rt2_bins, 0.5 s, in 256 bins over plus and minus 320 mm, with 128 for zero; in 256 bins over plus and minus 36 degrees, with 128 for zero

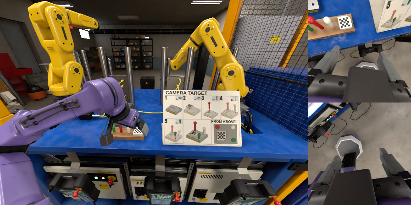R 425 -271 1198, 1 0 -100, 1 -100 0, 94. L 395 249 1080, 50 0 -87, 0 -100 0, 94. Base. Camera 128 38 1354, 82 38 -44, 42 -91 0

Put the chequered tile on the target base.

0 128 128 128 128 128 128 0 128 128 128 128 128 128 0 158 128 127
